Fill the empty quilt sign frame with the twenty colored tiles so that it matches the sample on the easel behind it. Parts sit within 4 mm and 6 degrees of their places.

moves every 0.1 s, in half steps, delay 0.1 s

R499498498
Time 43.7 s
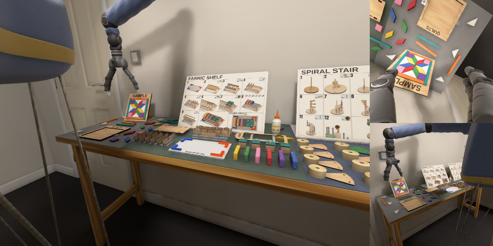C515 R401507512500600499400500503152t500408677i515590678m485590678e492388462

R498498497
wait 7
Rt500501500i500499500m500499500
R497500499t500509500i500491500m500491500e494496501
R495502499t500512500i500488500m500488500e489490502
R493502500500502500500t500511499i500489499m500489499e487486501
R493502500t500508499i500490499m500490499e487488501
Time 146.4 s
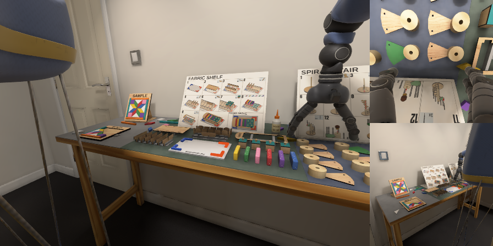C515 R619554395502600504411500546152t500408676i515590678m485590678e590417298

R500510496
R501504495
R506498494
R508498493i500499500
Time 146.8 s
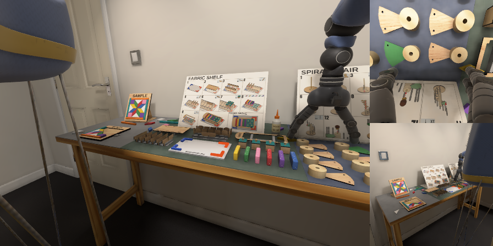C515 R620556394501600505411499546152t500408676i515592678m485590678e590417298

R508498493
R509498492i500498500
R509496492i500497501
R506496494
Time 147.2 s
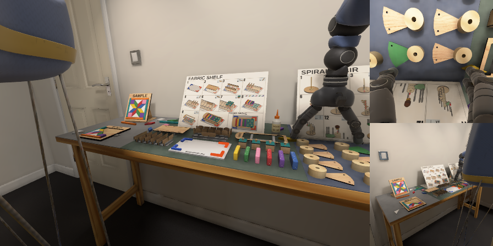C515 R622556393501600505411499546152t500408676i515592677m485590678e590417298

R502498496
Ri500498501
hold
Ri500497502
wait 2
R497492499
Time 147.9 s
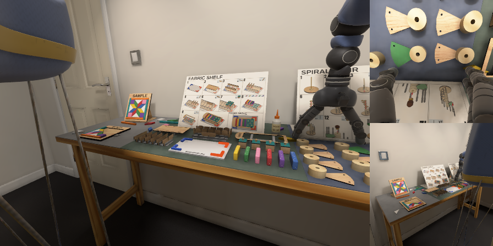C515 R623556393501600505411499546152t500408676i515591678m485590678e590417298

R495488499i500496501
R485488495e499508494
R475490493i500501499
R473492493i500503499
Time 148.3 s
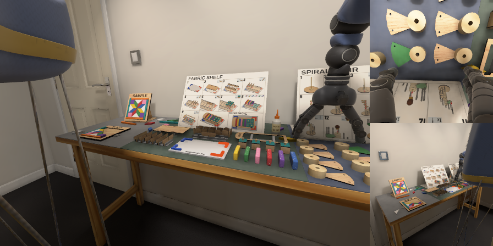C515 R621554393502600505411500546152t500408676i515587679m485590678e589418295

R475496493
R484504496
R492508498
R500508500
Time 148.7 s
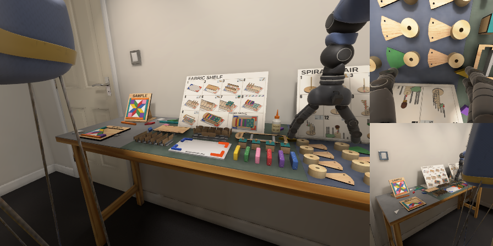C515 R617555392502600504411500546152t500408676i515591678m485590678e589418295

R504504500
R507500500
R509498499
R511498498
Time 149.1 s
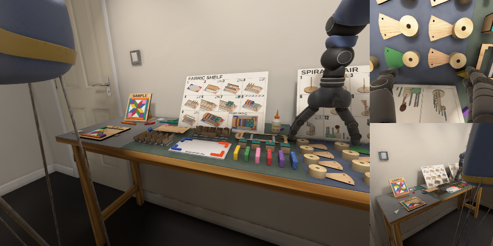C515 R619556392501600505411499546152t500408676i515592678m485590678e590417296

R511498498i500498501
R509498499
R504498500i500497501
R502498499
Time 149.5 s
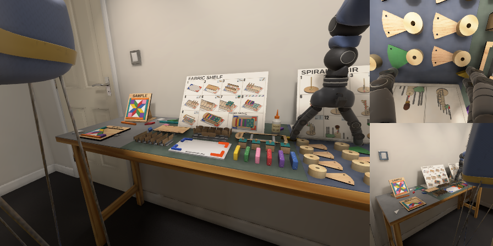C515 R621556392501600505411499546152t500408676i515592677m485590678e590417297

Ri500496501
hold
hold
Ri500497501
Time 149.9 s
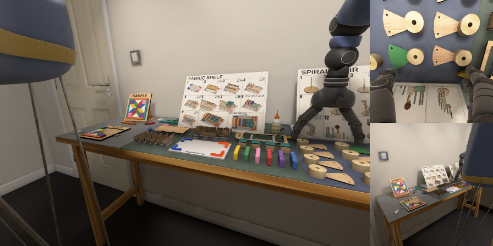C515 R621556392501600505411499546152t500408676i515590678m485590678e590417297

R499494498
R497488499
R493486504
R485486511i500501500
R484492512i500502500
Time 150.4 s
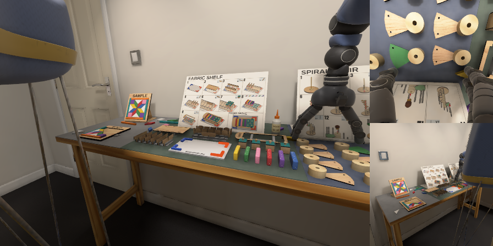C515 R620554393502600505411500546152t500408676i515589678m485590678e590417297

R486500508
R493506504i500501500
R500508500
R504504495
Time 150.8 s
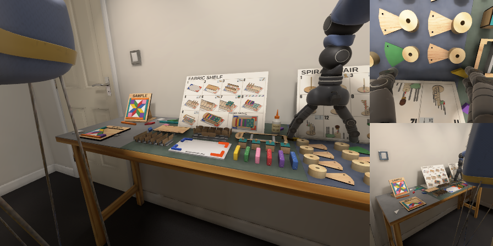C515 R619555395502600504411500546152t500408676i515591678m485590678e590417299

R508500491e500506504
R511498491e500506504
R511498491i500498500e502502508
R513498490e502500508
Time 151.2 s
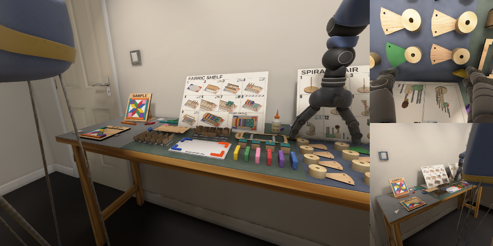C515 R621556394501600505411499546152t500408676i515592678m485590678e590417298

R515496489i500497500e501502506
R513496490i500497501m500499501
R511498491
R510496490i500500501
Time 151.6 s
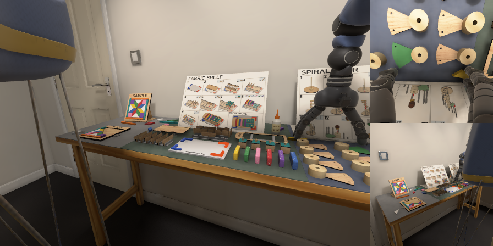C515 R624556392501600505411499546152t500408676i515590678m485592678e590417297

R511492491i500500501
R506488494
R498480497503500498500
R490478499510500494500
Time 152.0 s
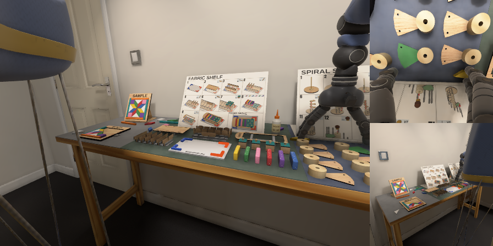C515 R626555391502600505411499546152t500408676i515590679m485591678e589417295

R486482499519500489500
R478488499525500488500i500501499
R477492500529500486500e469520411
R478494501530500485500e465530412
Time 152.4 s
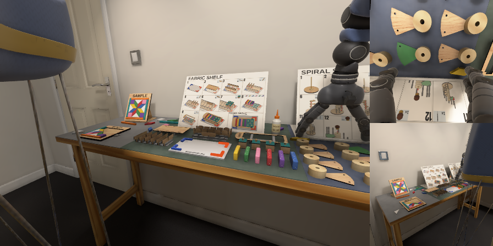C515 R623552391509598518411500546152t500408676i515590678m485591678e584419279

R479494500532500484500e460530412
R480492502530500487500e463524424
R484494500523500489500e470522444
R488496500515500494500e480520465
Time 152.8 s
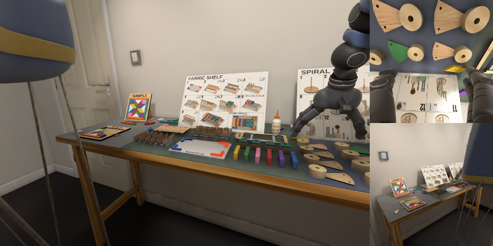C515 R620551392519591537411500546152t500408676i515591678m485591678e577424264

R494496501508500498500e491510484
hold
hold
R497498499
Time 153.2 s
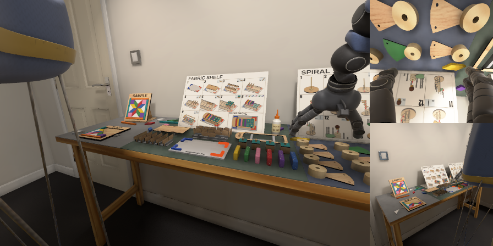C515 R619551392521589541411500546152t500408676i515591678m485591678e575425261

hold
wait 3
R498498501
hold
hold
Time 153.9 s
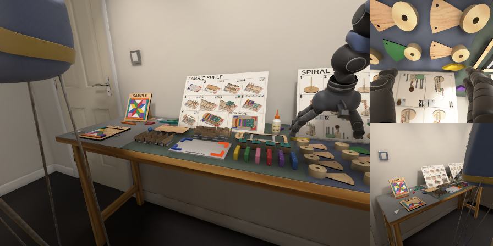C515 R619551392521589541411499546152t500408676i515591678m485591678e575425261

hold
R497496502t500509500i500491500m500492499
R494496506498498501500t500513500i500487500m500488499
R491496508496496505500t500511500i500488500m500489499
R487494510494496506500t500509500i500488500m500489500
R486492513495494507500t500507500i500488500m500487500
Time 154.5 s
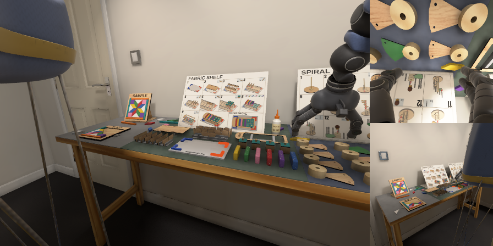C515 R617551394518590540410498544130t500422677i515575678m485576678e577424264

R486494513495494507500t500506500i500488500m500487500
R488494511495496507500t500506500i500488500m500488500
R488494511492496507500t500507500i500488500m500488500
R488494511492494507500t500507499i500488500m500488500
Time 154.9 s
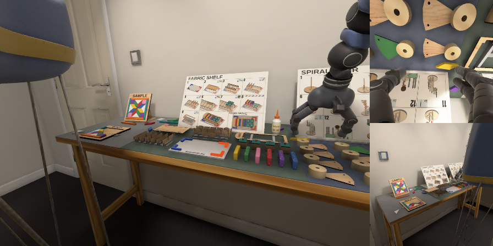C515 R615550396512592537409495541106t500431677i515559678m485560678e580422269

R486494513495494507500t500508499i500495500m500495500
R485494511495494507500t500509500i500496500m500496500
R487494510495496507500t500510500e512502528
R487494510495496507500t500499500e512502528
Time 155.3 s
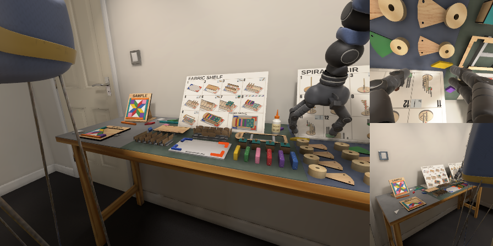C515 R613549398506594534408492538090t500440677i515553678m485553678e582421273

R488496511494494506500t500501500i500495500m500495500e513498530
R487498510494494506500t500504500i500499500m500499500
R488498511495496507500
R487498510495496507500t500501500i500501500m500501500
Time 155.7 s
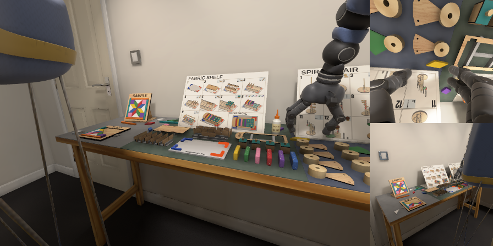C515 R610549400500595531407489535083t500444677i515550678m485550678e584421278

R487498510495496507500t500502500
R489498509497496506500
R489498509497494506500
R487498510496494505500
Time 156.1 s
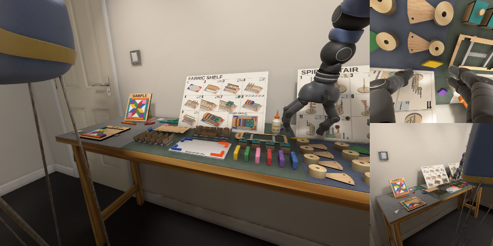C515 R608550403494596528406485532081t500447677i515551678m485551678e586420283

R488498511494496506500
R490498510495496507500
R489498509497496506500
R488500507497496506500
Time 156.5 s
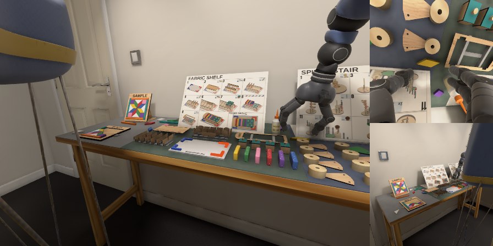C515 R606550405488596524406481529081t500447677i515551678m485551678e588419289

R488502507497496506500
R493508504
R496514500
R495514496
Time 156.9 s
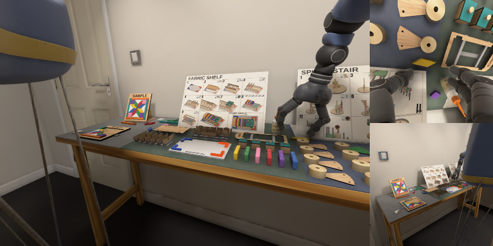C515 R604552406485596522406479528080t500448676i515551678m485551678e589419293

R495514496500498500500
R495512491
R493504488e498504497
R490500483e497508490
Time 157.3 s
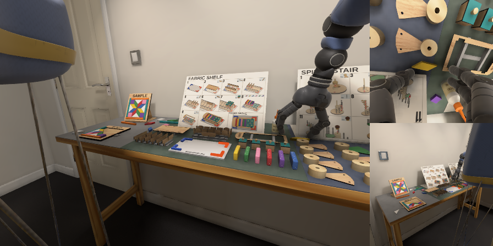C515 R604555405486596522406480528080t500448676i515551678m485551678e588419292

R489498481
R487498482
R486496485
R491488489t500499500
